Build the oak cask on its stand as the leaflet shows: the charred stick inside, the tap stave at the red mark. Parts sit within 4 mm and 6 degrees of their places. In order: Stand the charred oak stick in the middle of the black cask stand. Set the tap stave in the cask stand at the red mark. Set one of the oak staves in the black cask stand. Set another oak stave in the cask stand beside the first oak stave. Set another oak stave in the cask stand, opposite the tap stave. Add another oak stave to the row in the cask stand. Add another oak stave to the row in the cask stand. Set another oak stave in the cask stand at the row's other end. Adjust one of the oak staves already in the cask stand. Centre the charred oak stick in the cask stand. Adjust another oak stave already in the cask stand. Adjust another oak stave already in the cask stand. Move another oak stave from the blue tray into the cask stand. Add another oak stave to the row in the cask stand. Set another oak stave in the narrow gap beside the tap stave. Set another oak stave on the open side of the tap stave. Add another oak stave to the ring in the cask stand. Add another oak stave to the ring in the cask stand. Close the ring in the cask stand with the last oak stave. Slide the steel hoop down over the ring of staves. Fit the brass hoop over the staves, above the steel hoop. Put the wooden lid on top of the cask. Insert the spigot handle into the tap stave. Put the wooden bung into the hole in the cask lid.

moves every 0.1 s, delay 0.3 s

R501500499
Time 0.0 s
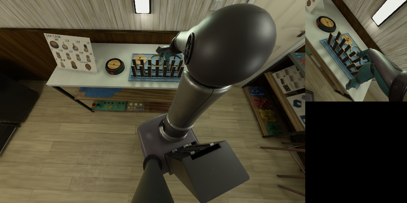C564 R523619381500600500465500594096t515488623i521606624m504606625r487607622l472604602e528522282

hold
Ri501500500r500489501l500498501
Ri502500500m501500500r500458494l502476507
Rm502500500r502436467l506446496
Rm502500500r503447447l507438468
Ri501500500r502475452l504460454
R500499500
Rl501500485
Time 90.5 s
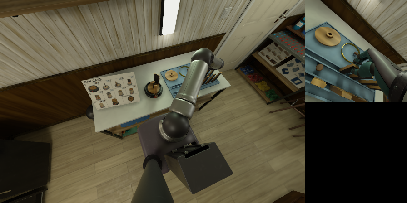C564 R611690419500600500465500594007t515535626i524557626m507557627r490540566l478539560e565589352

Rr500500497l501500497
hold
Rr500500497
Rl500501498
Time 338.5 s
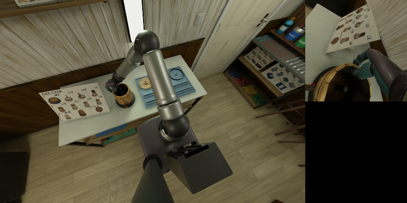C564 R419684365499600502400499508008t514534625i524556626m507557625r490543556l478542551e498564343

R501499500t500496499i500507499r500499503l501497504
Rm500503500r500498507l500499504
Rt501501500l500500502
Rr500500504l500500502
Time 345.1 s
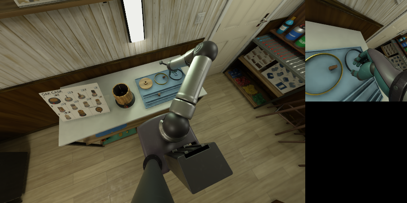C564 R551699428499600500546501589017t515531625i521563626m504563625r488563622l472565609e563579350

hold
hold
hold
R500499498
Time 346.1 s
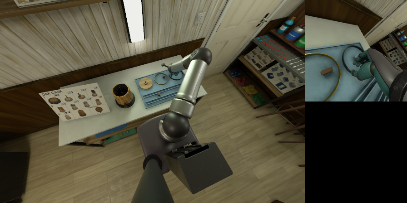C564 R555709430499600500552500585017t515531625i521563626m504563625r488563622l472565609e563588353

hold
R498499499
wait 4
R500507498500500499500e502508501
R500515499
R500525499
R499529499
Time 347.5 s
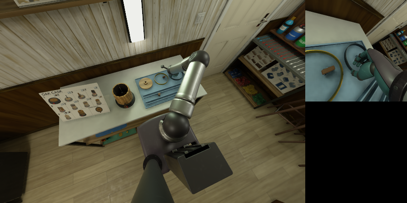C564 R555716430500600500552500585017t515531625i521563626m504563625r488563622l472565609e563594354

hold
Rt500506500i500494500m500496500r500495500l500494500
hold
Rt500506500i500494500m500496501r500495500l500494500
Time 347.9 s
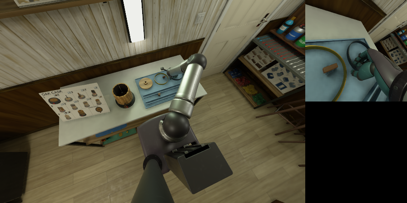C564 R555721430500600500552500585017t515531625i521563626m504563625r488563622l472565609e562599355

Rt500508499i500493499m500495500r500495500l500494500
Rt500507499i500498499m500495500r500495500l500494500
Rt500507499m500494499r500495500l500495500
Rt500503500i500501500m500495500r500495500
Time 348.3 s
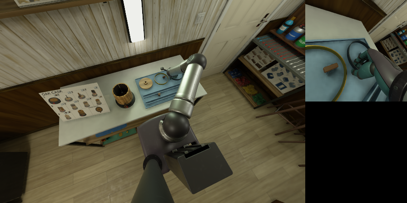C564 R555721430500600500552500585010t515534625i521558626m504559625r488558622l472559609e562599356

Rt501504499i500498500m500500499l500498500
R501501500t501511496i500494498m500500499
Rt502518493i499491497m500499498
Rt502519492i499491496m500497498
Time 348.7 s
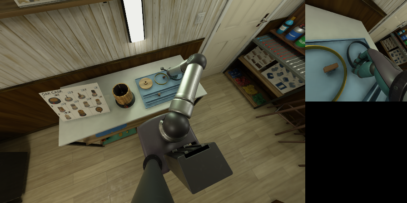C564 R555721430500600500552500585002t515538625i521556625m504553625r487553622l472553610e562599356

Rm500497499r501496498
Ri500490496
hold
Rt501516494
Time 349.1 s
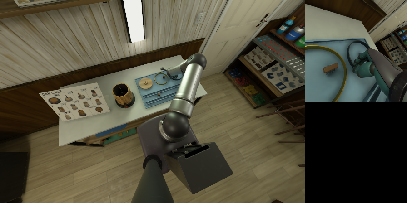C564 R555721430500600500552500585000t515541624i521555625m504552623r487552622l472552610e562599355

R500497498502500498500
R499492498506500495500
R499486497510500491500
R498479497515500487500
R497474497517500485500
R496471497519499485500
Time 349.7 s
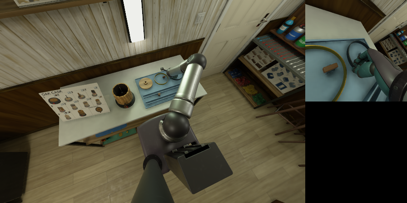C564 R555721430502600502552497585000t515540624i522555625m504552624r488551622l472552610e562599355

R494466496516499487500
R490460493512499491500
R479459487507499495500
R465465477
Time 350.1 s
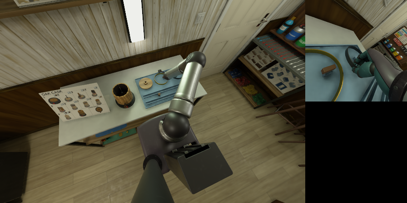C564 R555713430518596520550474583000t516541624i522556625m504552624r488552622l472552610e560596356

R452473470501498499500t499515494i498488495m501496498r501495497l501499499e482479500
R445478466e480482501
R444480465
R444480465500499499500
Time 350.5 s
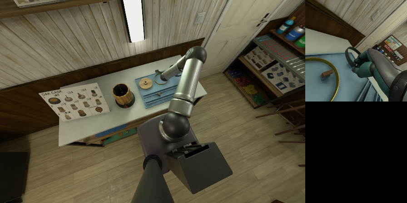C564 R549701426525592530546462580000t516541624i522556626m504553624r488552622l472552610e557587355

R444480465500498499500
R444479465
R444479465t499514494r500497498e470491502
R443479465500499500500e470493502
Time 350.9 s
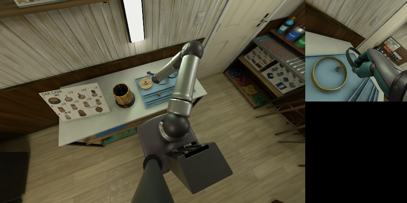C564 R531694415524592531545461581000t516541624i520557625m505552624r488551621l473551609e549581355

R444480465500498500500e468494501
R444480465e466495501
R444480465e464496500
R444480465500499499500e463499500
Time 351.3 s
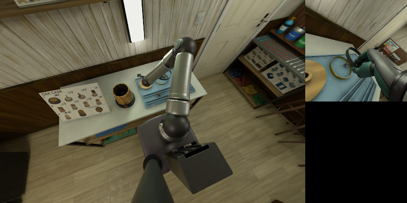C564 R511687404524592531543461581000t516541624i520557625m505552624r488552621l473551609e539578356

R444480465500498499500
R445480465t498514495
R445480465500498500500
R444480465e459501494
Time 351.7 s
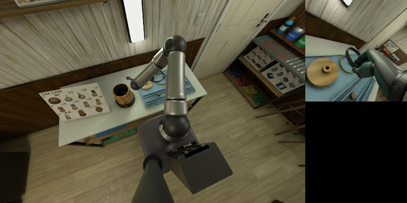C564 R492680392523592531542461582000t515541624i520556625m505552624r487552621l473551609e528576356

R444480465500499500500e459503493
R444482465500499500500e456504490
R444485464500498500500e449496482
R444487464e443491474
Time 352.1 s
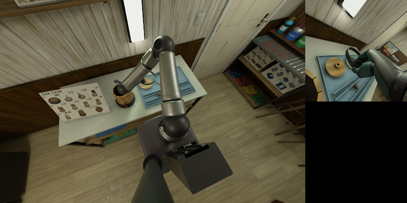C564 R473674381523592532540461583000t515541624i520556625m505552624r487552621l473551609e514575355

R443489464500498500500e441489468
R443492464t498513495m500495497e441491463
R443494464500498500500e446498464
R445495465e449499461
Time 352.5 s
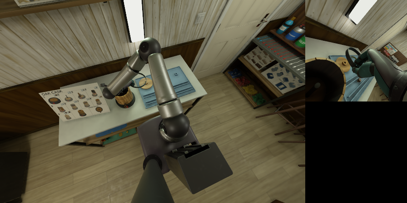C564 R454668369522592532539462584000t515541624i520556625m505552624r487552621l473551609e498575349

R452499469e456506467
R461506475501499500500
R473513482
R486516490
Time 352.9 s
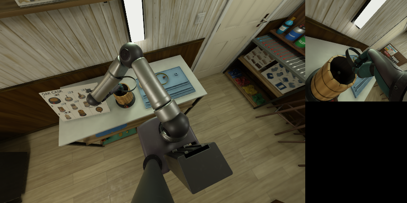C564 R435666357522592532537462585000t515541624i520556625m504552624r487552621l473551609e480573338

R494513495500499500500
hold
hold
hold
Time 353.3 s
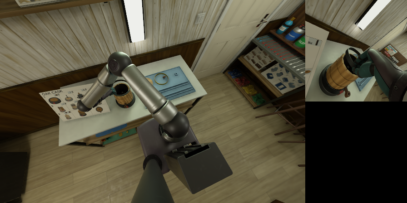C564 R424670351522592533537461585000t515541624i520556625m504552624r487552621l473551609e470577331

hold
hold
hold
hold
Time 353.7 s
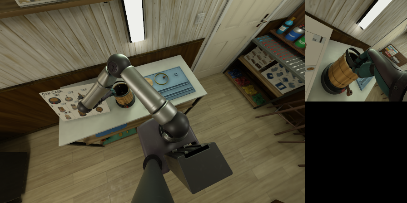C564 R423672350522592532536462585000t515541624i520556625m504552624r487552621l473551609e469579330

hold
hold
R503498500
hold
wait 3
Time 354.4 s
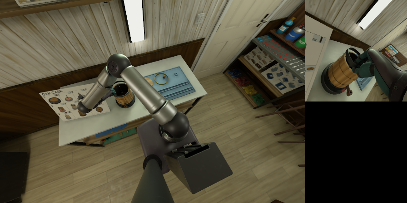C564 R423672350522592532536462585000t515541624i520556625m504552624r487552621l473551609e469579331

R501499500502500497500
R500500501503500495500i500487495m500494496r501497499e491504491
R499500501504500494500e488503487
R499500501503499495500
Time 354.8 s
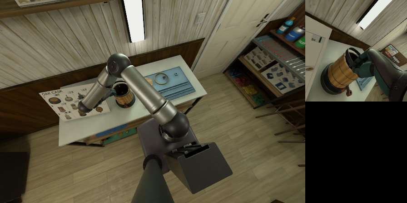C564 R423672351522592532536462585000t515541624i520556625m504552624r487552621l473551609e469578331

Re492500490
R501499500502500498500
R501498499501500499500
hold
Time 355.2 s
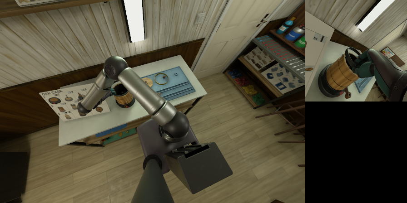C564 R423672351527589536533457584000t515540624i520556625m504552624r488552622l473551609e466579328

hold
hold
hold
R503502500498500501500
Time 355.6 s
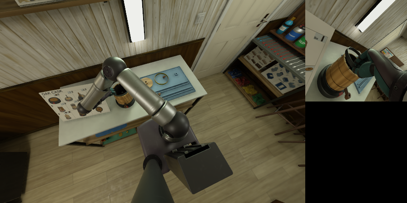C564 R423672351528589536533456584000t515540624i520556625m504552624r488552622l473551609e465579326

R504504500497500502500
R504506500497500502500
R503507499
R502507498
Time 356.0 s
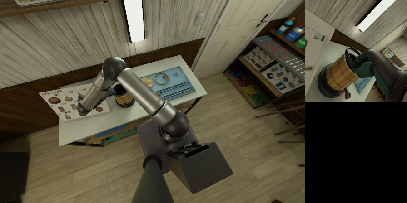C564 R423672351527590535533457584000t515540624i520556625m504552624r488552622l473551609e465579326

R501507498
R500506498501500499500
R500505498
R501505499502500498500
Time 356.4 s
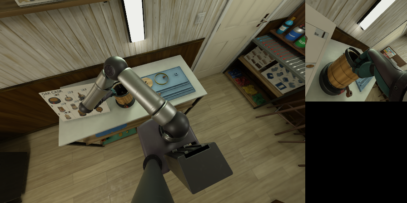C564 R423675351526591533533460585000t515540624i520556625m504552624r488552622l473551609e466579327

R501505499
R502504500
R501502499501500499500i500489496r500496498
R502502499501500499500
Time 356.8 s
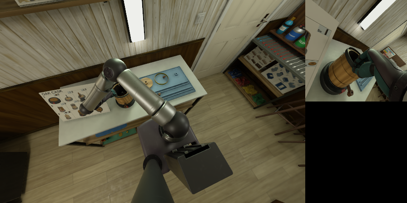C564 R423678351527590534533458585000t515540624i520556625m504552624r488552622l473551609e464581327

hold
hold
hold
hold
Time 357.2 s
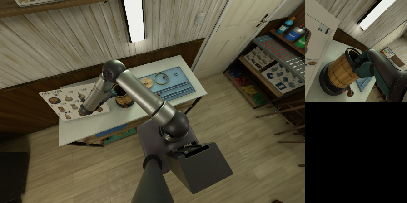C564 R423678351528589535533457584000t515540624i520556625m504552624r487552622l473551609e463582326

Rt499509497i500493497m501496497r500498499
Rt500502499i500498499m500499499r500499500
Rt500498500i500502500m500502500r500502500l500502500
R502502500t500496500i500503500m499503500r500503500l500504500
Rt499495500i500504500m500506500r500505500l498508500
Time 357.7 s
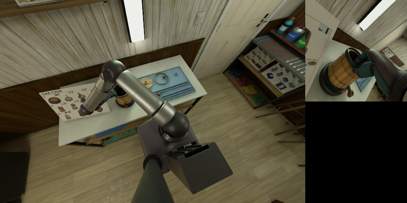C564 R423678351528589536533456584000t515540624i521557625m504552624r487552622l473551609e463583326

Rt500495500m500507501r500508500l499508500
Ri501503499l499508501
R501500499i501502499l501506501
R501498499
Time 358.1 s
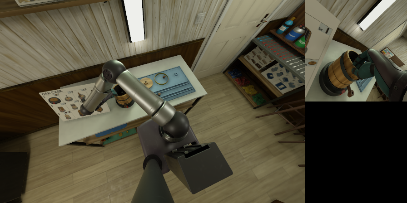C564 R423678351528589535532456584009t515535624i520561626m503557624r487556622l472557609e463583326

R501493499
R501488499i500498500
R502483499e505491502
R502482499
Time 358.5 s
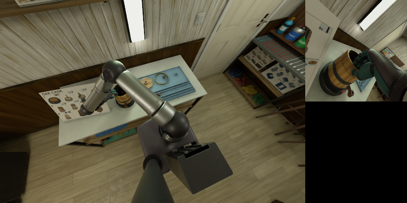C564 R423679351529589535532456584015t515532624i521564625m504561625r487561622l473564610e463583326

R502484500
R501488500
R501492500
hold
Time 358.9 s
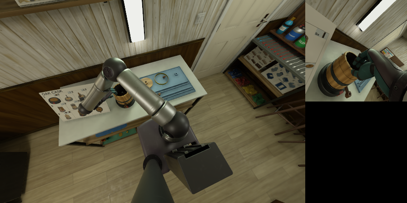C564 R423674351528589535532457584014t515532624i521562625m504561625r487562622l473564610e465580326

hold
hold
hold
R504492500500500501500
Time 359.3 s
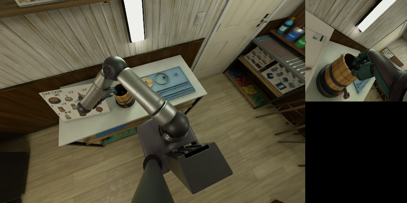C564 R423671351529589535532457584014t515532624i521561625m504561625r487562622l473564610e465578326

R508485503499499501500t500499500i500501500m500502500r500502500l500501500
R521484511498498502500
R534488519496498503500e532475518
R547494527495497504500e542473523
R554498531494496505500e548472524
R558500533494495505500e551472521
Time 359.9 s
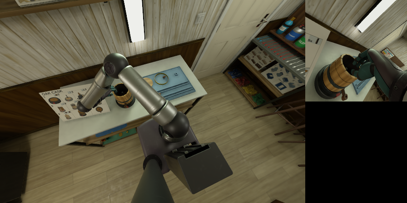C564 R426668352527590535532458585016t515532624i521562625m504563625r487563622l473565610e469574327

R559500533494495504500e553473518
R559501533494495504500e554475515
R559501533494496504500e555477511
R559504533494496504500e554480509
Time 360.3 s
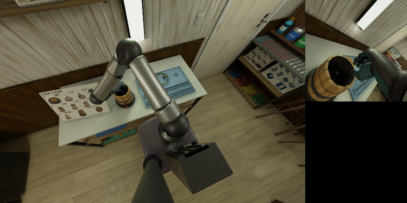C564 R441667362521593530530465589017t515531624i521562625m504563625r487563622l473565610e484564335

R559507533493495504500e553484507
R558512533493495504500e550489507
R557517533494495504500e547495508
R555522531494495504500e543502510
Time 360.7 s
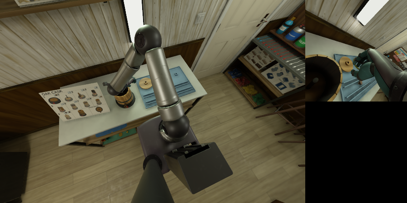C564 R460668374515596524527472592017t515531624i521562625m504563625r487563622l473565610e502556339

R554526531494495504500
R552528530494496504500
R552530529494496504500
R552531529494496503500
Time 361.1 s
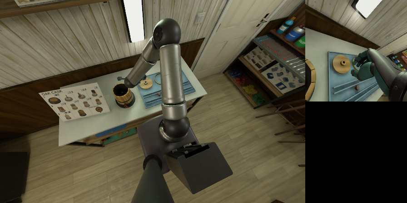C564 R479674385510598517522481596017t515531624i521562625m504563625r487563622l473565610e518554342

R552531529494495503500
R551531529494495503500
R550531529494495503500
R547533528495496503500
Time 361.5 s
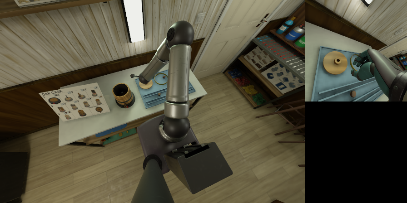C564 R496684395505599510518489598017t515531624i521562625m504563625r487563622l473565610e531558346

R542534524496496502500
R531535517497497502500
R519534510
R509529504
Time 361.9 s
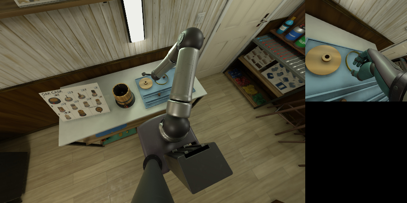C564 R512695405501600503512497599017t515531624i521562625m504563625r487563622l473565610e543566350

R503522501500500500500
hold
hold
R500501499
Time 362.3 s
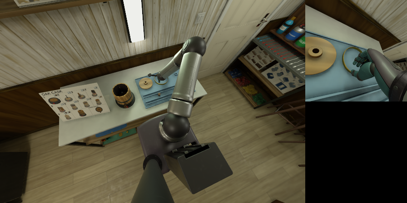C564 R520707409499600500510500600017t515531624i521562625m504563625r487563622l473565610e550577353

hold
hold
hold
hold
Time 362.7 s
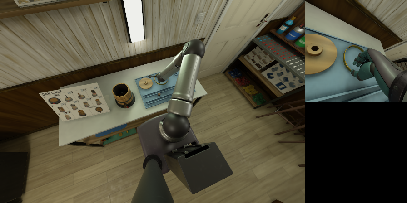C564 R521710409499600500510500600017t515531624i521562625m504563625r487563622l473565610e551580354

hold
R499499499
R498499499
hold
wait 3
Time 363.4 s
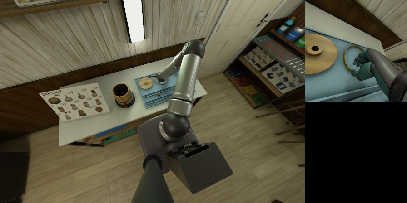C564 R520710409499600500510500600017t515531624i521562625m504563625r487563622l473565610e551580354

R501507499e497506503
R501515500
R500524500
R500527500
R500524500
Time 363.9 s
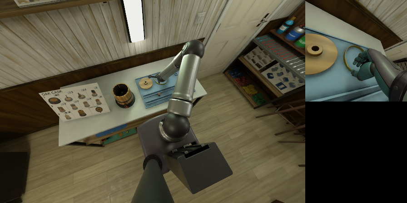C564 R520711410499600500510500600017t515531624i521562625m504563625r487563622l473565610e551580355

R501518500
R501511499
R500505499
hold
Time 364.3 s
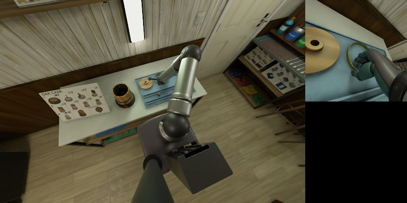C564 R520720410499600499510501600017t515531624i521562625m504563625r487563622l473565610e551588357

Rt500504500i500497500m500496500r500494500l500494500
R500501499
Rt500505500m500496500r500494500l500494500
Rt500506500i500497501m500496501r500494500l500494500
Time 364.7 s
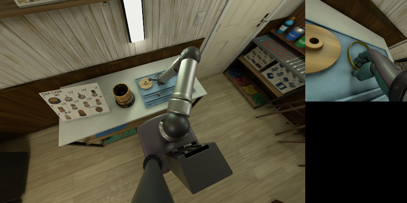C564 R520721410499600500510500600017t515531624i521562625m504563625r487563622l473565610e552591358

Ri500497501m500496501r500494500l500494500
R500501499501500499500t500506499i500496500m500495500r500494500
Rt500508499i500494499m500494499
Ri500494500m500495500
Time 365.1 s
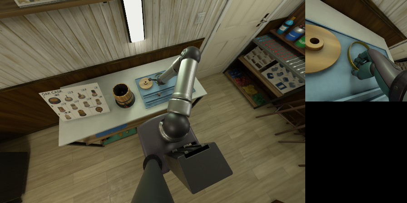C564 R520721410499600499510501600010t515533625i521559625m504558626r487555622l473557610e552591358

Rt500506500i500499500
Rt501505498i499498499m501500500r500498499l500498500
Rt501512495i499495497m501499498
Rt502518492i499490496m501497497r501497499
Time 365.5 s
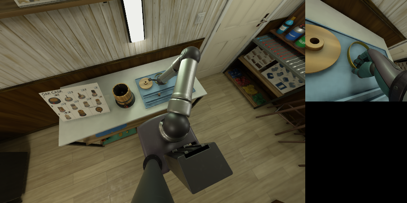C564 R520721410500600500510500600001t515538625i522555626m503552626r487551622l473553610e551591358

Rr501497499
Rt502517493i499490496m500496498l500499500
R500501499
Rm500497499
hold
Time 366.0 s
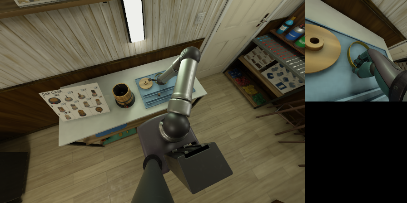C564 R520721410500600500510500600000t515540624i521554625m504551624r487550622l473551610e552591358

hold
R501496498504500499500
R501490497509500498500
R500483496516500496500
R499479495519500495500e501501500
R497483493517500495500t501516494r501496498l500499499e456488508
R498485496514500496500e412475510
